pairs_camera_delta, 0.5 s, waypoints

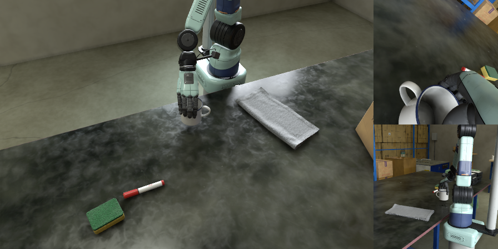R 20 -68 1051, -1 70 72, 4 72 -69, 75, tips 15 3 125, 21 94 125, 4 93 125, -13 89 122, -28 91 109. Camera 803, 0 -70 -72

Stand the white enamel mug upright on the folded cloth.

position x=-1 y=-10 z=-10 rotation rx=+0.1 ry=+0.1 rz=+0.0 grip=-15 thumb thumb_x=+1 thumb_y=+27 thumb_z=-1 index index_x=-1 index_y=-16 index_z=+1 middle middle_x=+1 middle_y=-12 middle_z=-1 ring ring_x=+0 ring_y=-1 ring_z=+0 little little_x=+0 little_y=+0 little_z=+0
